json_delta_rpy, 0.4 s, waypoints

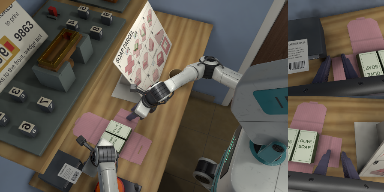R 560 -54 18, 45 9 -89, 5 -100 -7, 36. L 608 205 23, 46 -6 -89, 1 -100 7, 35. Base. Camera 262 387 980, 26 -48 -84, -89 -46 -1

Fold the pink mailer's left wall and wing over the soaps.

{"right": {"position": {"x": 0.4, "y": 10.2, "z": -1.2}, "rotation": {"roll": 0.1, "pitch": 0.3, "yaw": -0.2}}, "left": {"position": {"x": 1.2, "y": -8.0, "z": -2.9}, "rotation": {"roll": 0.1, "pitch": 0.2, "yaw": 0.4}}, "base": {"forward": 0.1, "left": 0.1, "turn_left": 0.0}}
